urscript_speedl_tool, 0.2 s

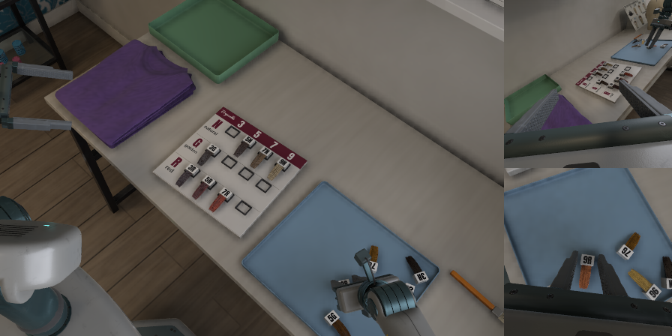R 241 1073 365, -11 89 45, 97 0 24, 42. L -418 845 724, 92 34 18, 14 14 -98, 128. Base. Camera 1103, 2 84 54, 100 -2 0

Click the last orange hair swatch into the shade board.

speedl(in_tool([-0.001, -0.003, 0.003, 0.01, 0.01, 0.02]), a=5) # right
rq_move(252) # right
speedl(in_tool([0.000, 0.000, 0.000, 0.00, 0.00, 0.00]), a=5) # left
rq_move(0) # left
set_base([0.000, 0.000, 0.00])
